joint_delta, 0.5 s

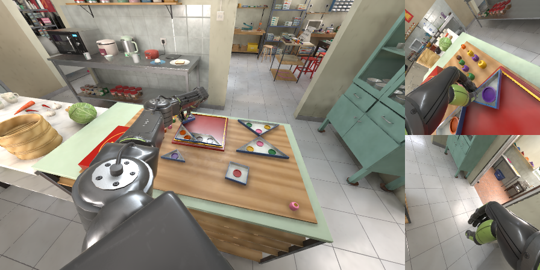R joints 98 119 -88 137 -106 68 -145, 288 -445 186, 0 0 -100, 97 -25 0, 15, tips 15 32 125, 21 62 125, 4 62 125, -12 62 122, -27 64 109. L joints 72 55 -80 41 47 -91 104, 459 667 50, -6 4 -100, 43 -90 -7, 0, tips 15 -41 124, 20 -53 126, 5 -52 125, -13 -50 122, -28 -49 109. Torso joints 414. Base. Head 49 43. Camera 75 62 569, 49 55 -68, 75 -66 0

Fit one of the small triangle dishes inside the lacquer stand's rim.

R500499500500500500501499i500501500m500499500l500500500 L497497501489500507497500t501477490i500515493m500506497r501505498l500500500 B500500500 E500500
